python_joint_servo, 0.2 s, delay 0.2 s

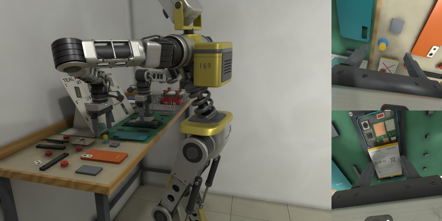R joints 57 21 -83 118 -120 99 81, 295 -23 41, 0 0 -100, 20 -98 0, 62. L joints 99 67 -123 130 -103 70 -102, 312 256 63, -1 0 -100, -22 98 1, 87. Torso joints 434. Base. Camera -411 991 410, 48 -84 -27, -87 -49 -3
right.servo_j([0.994, 0.367, -1.447, 2.058, -2.093, 1.726, 1.409])
right.gripper.move(0.062)
left.servo_j([1.735, 1.166, -2.147, 2.274, -1.802, 1.214, -1.788])
left.gripper.move(0.087)
torso.move(0.434)
base.move(0.000, 0.000, 0.000)

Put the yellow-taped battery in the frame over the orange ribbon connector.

right.servo_j([0.982, 0.378, -1.457, 2.058, -2.110, 1.709, 1.399])
right.gripper.move(0.059)
left.servo_j([1.736, 1.167, -2.146, 2.275, -1.801, 1.215, -1.788])
